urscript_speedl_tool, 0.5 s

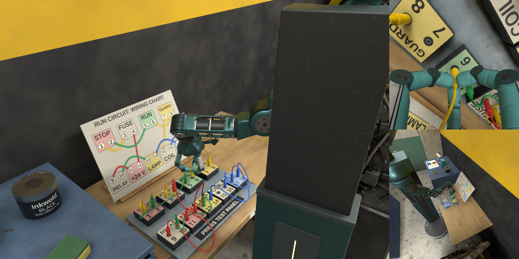R -38 686 917, 0 100 0, -36 0 -93, 6, tips 0 -10 137, 11 6 137, -10 6 138. Base. Camera 757, -2 48 87, 100 4 0

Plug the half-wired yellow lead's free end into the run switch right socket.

speedl(in_tool([0.000, 0.001, 0.032, 0.00, 0.00, 0.00]), a=5)
rq_move(219)
set_thumb([0.000, 0.000, 0.000])
set_index([0.000, 0.000, 0.000])
set_middle([0.000, 0.000, 0.000])
set_base([0.000, 0.000, 0.000])
